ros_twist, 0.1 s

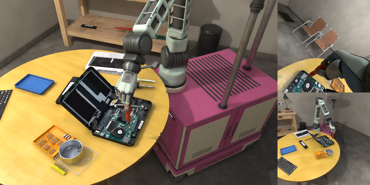R 695 300 943, 8 8 -99, 70 71 11, 6, tips 14 33 104, 16 63 108, 5 42 54, -8 32 49, -18 32 45. Camera 917 862 1523, -32 -68 -66, -91 42 0

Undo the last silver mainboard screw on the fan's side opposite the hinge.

twist: {linear: {x: 0.010, y: -0.006, z: 0.003}, angular: {x: -0.03, y: -0.07, z: 1.10}}
gripper: {position: 0.000}
thumb: {thumb_x: 0.000, thumb_y: 0.000, thumb_z: 0.000}
index: {index_x: 0.000, index_y: 0.000, index_z: 0.000}
middle: {middle_x: 0.000, middle_y: 0.000, middle_z: 0.000}
ring: {ring_x: 0.000, ring_y: 0.000, ring_z: 0.000}
little: {little_x: 0.000, little_y: 0.000, little_z: 0.000}
